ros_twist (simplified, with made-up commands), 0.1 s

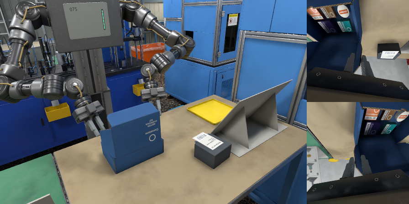R 563 -105 178, 62 25 -75, -38 92 0, 20. L 544 163 176, 65 -15 -74, 24 97 1, 20. Base. Camera 1286 -210 633, -81 39 -43, 45 89 -4

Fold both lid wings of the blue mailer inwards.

right_twist: {linear: {x: 0.031, y: -0.125, z: 0.019}, angular: {x: -0.04, y: 0.00, z: 1.33}}
right_gripper: {position: 0.020}
left_twist: {linear: {x: 0.011, y: 0.123, z: 0.022}, angular: {x: 0.04, y: 0.03, z: -1.32}}
left_gripper: {position: 0.020}
cmd_vel: {linear: {x: 0.000, y: 0.000}, angular: {z: 0.00}}
